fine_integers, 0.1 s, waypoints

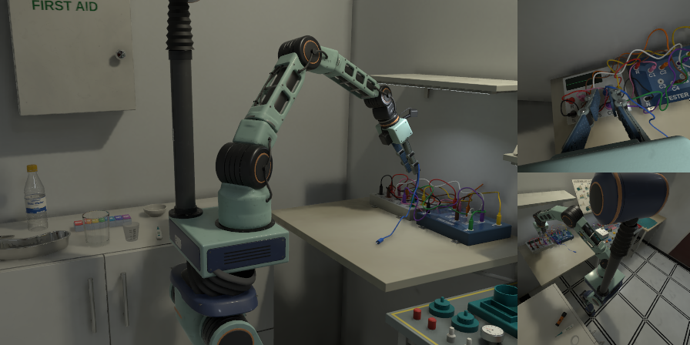R 719 196 163, 53 -1 -85, 0 -100 1, 21. Base. Camera -482 -1178 555, 41 88 -23, 91 -42 0
71902,19574,16275,30085,64,8693,2061,0,0,0

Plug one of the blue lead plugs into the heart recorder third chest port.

65311,17609,16009,30499,1399,4992,2065,23,-1,0
